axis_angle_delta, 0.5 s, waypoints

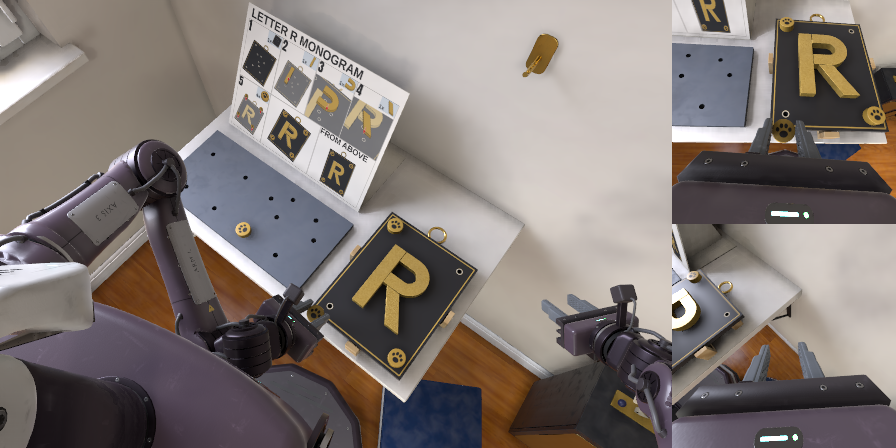R 489 -440 103, 54 39 -75, 59 -81 0, 40. L 300 -31 74, 61 -19 -77, -30 -95 0, 32. Base. Camera 124 -172 906, 39 20 -90, 41 -91 -2

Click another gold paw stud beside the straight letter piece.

right position: 0.1 0.0 0.0; rotation: 0.04 -0.16 -0.99 0.4
left position: -0.2 -0.3 -0.1; rotation: -0.53 0.44 0.73 0.3; gripper: 0.0
base: -0.1 0.0 0.0
